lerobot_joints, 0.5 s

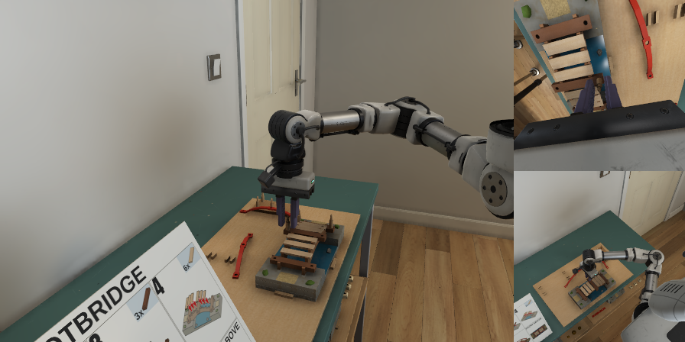R joints 59 96 -83 116 -81 94 -32, 675 -6 102, 0 0 -100, 100 0 0, 19. Torso joints 570. Base. Camera 416 765 529, 37 -86 -35, -92 -39 -3
{"j1.pos": 59.4, "j2.pos": 96.3, "j3.pos": -82.5, "j4.pos": 116.1, "j5.pos": -81.0, "j6.pos": 93.9, "j7.pos": -32.3, "grip.pos": 17, "t1.pos": 570.4, "forward.pos": 0.0, "left.pos": 0.0, "turn_left.pos": 0.0}

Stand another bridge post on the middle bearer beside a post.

{"j1.pos": 59.6, "j2.pos": 99.1, "j3.pos": -78.5, "j4.pos": 113.5, "j5.pos": -77.0, "j6.pos": 96.7, "j7.pos": -34.1, "grip.pos": 20, "t1.pos": 570.4, "forward.pos": 0.0, "left.pos": 0.0, "turn_left.pos": 0.0}
